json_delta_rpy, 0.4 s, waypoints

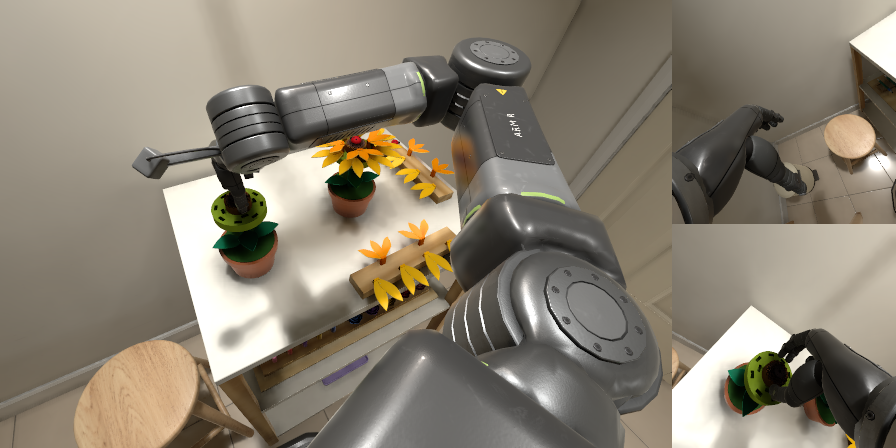R 454 -237 998, 9 -3 -100, 94 -32 10, 45, tips 15 17 124, 24 76 125, 7 77 125, -10 40 66, -21 39 59. L 415 260 1095, 0 -1 -100, -99 17 0, 96, tips 15 12 123, 21 -106 124, 4 -106 125, -13 -107 122, -28 -104 102. Base. Head -47 46. Camera 73 -58 1364, 44 -51 -74, -73 -69 4

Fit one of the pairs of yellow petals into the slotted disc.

{"right": {"position": {"x": 0.6, "y": 0.2, "z": 5.3}, "rotation": {"roll": 0.0, "pitch": -0.1, "yaw": 0.0}, "grip": 0.51, "thumb": {"thumb_x": 0.0, "thumb_y": -2.0, "thumb_z": 0.0}, "index": {"index_x": -0.9, "index_y": 2.0, "index_z": 0.8}, "middle": {"middle_x": 0.0, "middle_y": 2.0, "middle_z": 1.0}, "ring": {"ring_x": -0.1, "ring_y": 0.1, "ring_z": -0.4}, "little": {"little_x": 0.4, "little_y": 0.0, "little_z": 0.1}}, "left": {"position": {"x": -0.3, "y": 0.0, "z": 0.1}, "rotation": {"roll": 0.0, "pitch": -0.1, "yaw": 0.0}}, "head": {"pan": 0.1, "tilt": 0.0}}
